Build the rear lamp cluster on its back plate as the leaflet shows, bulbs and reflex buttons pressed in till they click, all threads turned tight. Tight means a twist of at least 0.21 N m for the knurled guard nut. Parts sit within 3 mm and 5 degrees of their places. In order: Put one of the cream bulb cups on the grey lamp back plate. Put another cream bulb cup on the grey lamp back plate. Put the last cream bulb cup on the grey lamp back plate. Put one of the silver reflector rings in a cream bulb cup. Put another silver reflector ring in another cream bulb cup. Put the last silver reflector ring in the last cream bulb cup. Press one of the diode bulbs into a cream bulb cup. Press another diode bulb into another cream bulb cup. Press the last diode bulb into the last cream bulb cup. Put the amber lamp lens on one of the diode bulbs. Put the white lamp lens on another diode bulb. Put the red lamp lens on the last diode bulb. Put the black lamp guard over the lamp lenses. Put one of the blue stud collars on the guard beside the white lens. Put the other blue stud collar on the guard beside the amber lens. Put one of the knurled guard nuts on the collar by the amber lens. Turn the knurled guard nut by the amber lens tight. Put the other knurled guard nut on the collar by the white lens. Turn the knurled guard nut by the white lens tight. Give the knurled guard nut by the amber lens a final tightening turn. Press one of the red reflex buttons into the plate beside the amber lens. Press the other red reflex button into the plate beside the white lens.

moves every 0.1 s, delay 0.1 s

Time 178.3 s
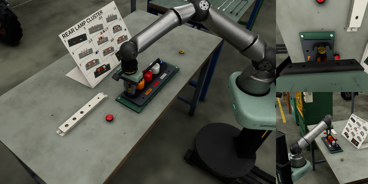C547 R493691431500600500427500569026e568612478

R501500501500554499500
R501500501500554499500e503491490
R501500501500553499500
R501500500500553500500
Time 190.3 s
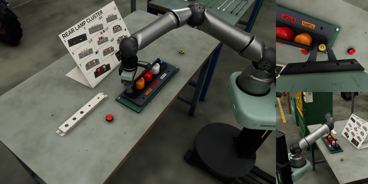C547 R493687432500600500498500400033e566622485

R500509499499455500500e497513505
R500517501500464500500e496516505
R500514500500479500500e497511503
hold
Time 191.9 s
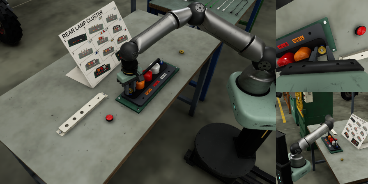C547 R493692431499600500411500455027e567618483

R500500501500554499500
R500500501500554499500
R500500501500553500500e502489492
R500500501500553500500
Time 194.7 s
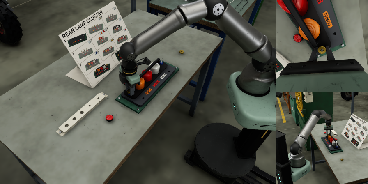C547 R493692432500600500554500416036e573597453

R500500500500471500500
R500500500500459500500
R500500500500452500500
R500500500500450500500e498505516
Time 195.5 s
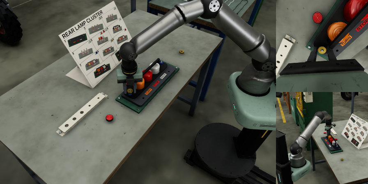C547 R493692431500600500597500523034e572600462

hold
R500500500
hold
R500500500500503500483
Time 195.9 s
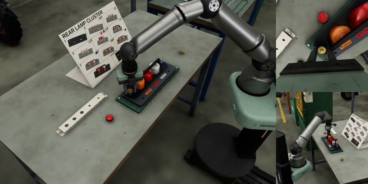C547 R493692432500600500596500528034e572600462

R500500500500515500500
R500500500500529500500e501498495
R500500500500542500500
R500500500500551500500
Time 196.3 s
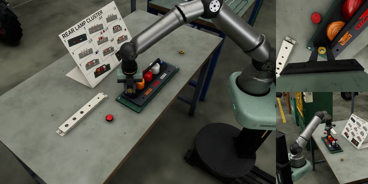C547 R493692432500600500599500488027e572599460

R500500500500553500500
R500500500500552500500e502496487
R500500500500546500500
R500500500500537500500
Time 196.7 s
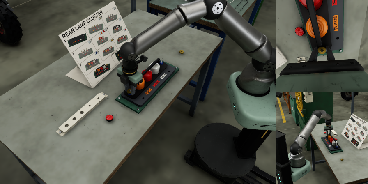C547 R494692432500600500563500422027e573597454

R500500500500521500500
hold
hold
R500500500500488500510
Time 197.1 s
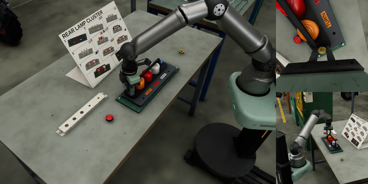C547 R494692432500600500548500412027e574596452

R500500500500475500506
R500500500500465500500
R499500500500459500500
R499500500500456500500
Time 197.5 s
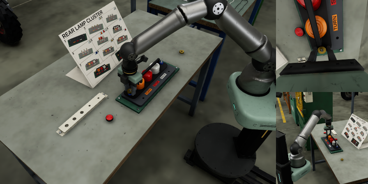C547 R493692432500600500584500445033e573597455

R500500500500457500500
R501500500500463500500
R500500500500471500500
R500500500500483500500e498503507
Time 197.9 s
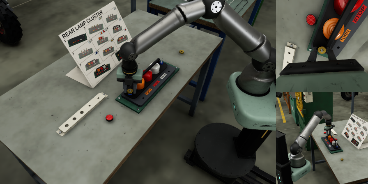C547 R493692432500600500600500499033e572598459

hold
hold
hold
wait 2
R500500500500512500484
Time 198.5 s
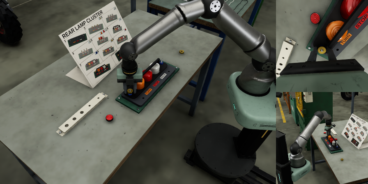C547 R493692432500600500600500503033e572599460

R500500500500525500500
R500500500500535500500
R500500500500541500500
R500500500500543500500e501497490
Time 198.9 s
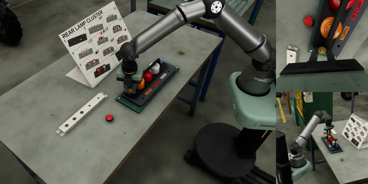C547 R493692432500600500593500463027e573597455

R500500500500543500500
R500500500500538500500
R500500500500529500500
R499500500500516500500
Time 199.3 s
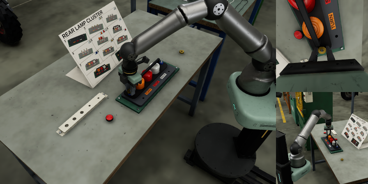C547 R494692432500600500556500417027e574596451

R499500500500506500500
hold
hold
R499500500500499500519
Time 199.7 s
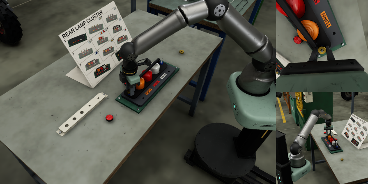C547 R494693432500600500547500412027e574596450

hold
hold
hold
R501498500
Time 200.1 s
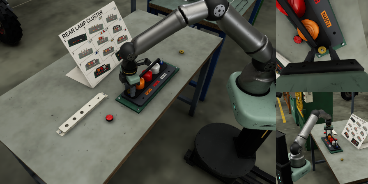C547 R493692432500600500548500412046e574596451

R501491500
R501482501
R502468504500497500500
R507458509500493500500
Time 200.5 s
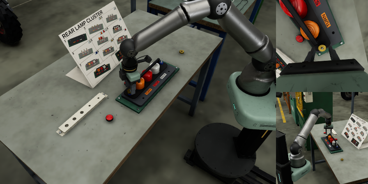C547 R494684432500600500549500413046e576593451

R516460519500486500500
R524470529500480499500
R529483537500475499500
R531494540500471500500
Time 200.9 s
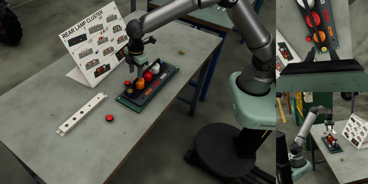C547 R503671444500600500572500430046e588582458

R532502541500470500500
R533505541500471500500
R533506541500471499500
R533506541500470499500e525490520
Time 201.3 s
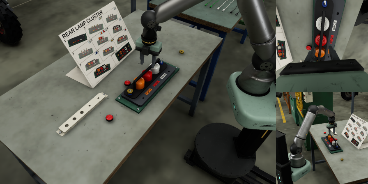C547 R518673462500600500595500469046e600575466

R532507541500470500500e525491520
R533507541500470500500
R533506540500471500500
R533506541500471499500
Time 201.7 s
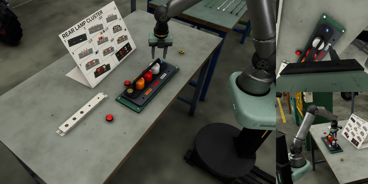C547 R533676480499600500599501514046e611571473

R533507541501470499500
R532507541501470500500
R533506541500470500500
R533507542500471500500e520499516
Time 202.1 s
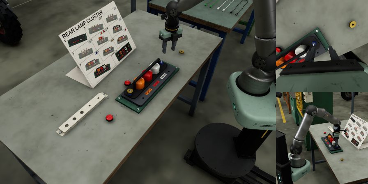C547 R547678498499600500583500556046e620570478

R532507541500471500500
R532509541500471499500
R531514539501471499500
R530521537500473500500
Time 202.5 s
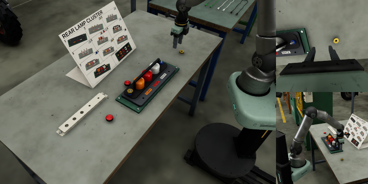C547 R563684518500600500546500589046e628570486

R523528529500479500500
R516531520500485500500
R508527510501492500500
R504519505501497500500
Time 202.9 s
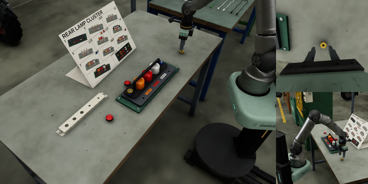C547 R569695525500600500529501596046e628575496

R500511501
R500506500
hold
hold
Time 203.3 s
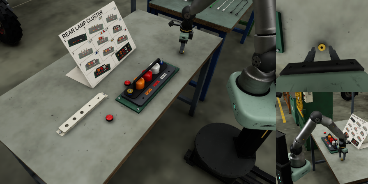C547 R569699526500600500528500596046e627576497

hold
R500504499
R500509499
R500510500e498505508
R500508500
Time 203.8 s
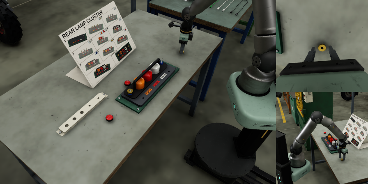C547 R569701525500600500528500596046e626577499

R501506500
R500504500
hold
hold
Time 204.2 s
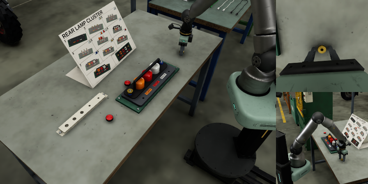C547 R569703526500600500528500596046e626578500

hold
R500500500500500500471
hold
hold
hold
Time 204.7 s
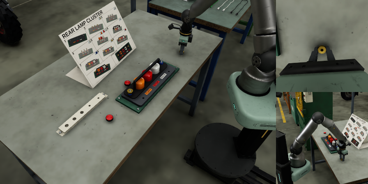C547 R569703526500600500528500596027e626578500

R500496499
R499489499500499500500
R496482495500492500500
R490478490500482500500
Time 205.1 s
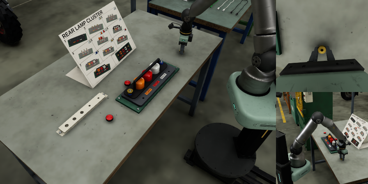C547 R569700525500600500526500596027e627576498

R486479485500474500500
R484484482500470500500
R483488481500469500500
R482490481500468500500
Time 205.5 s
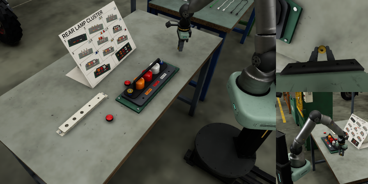C547 R563692518500600500486500599027e628575495

R482491481500468500500e498504506
R482492481500469500500e498505507
R483493482500469500500
R483493481500469500500
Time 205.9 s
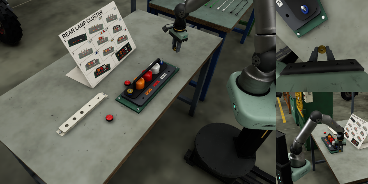C547 R555688510500600500441500581027e627576498

R483493481500469500500
R482493481500468500500
R482493482500468500500
R483493481500469500500
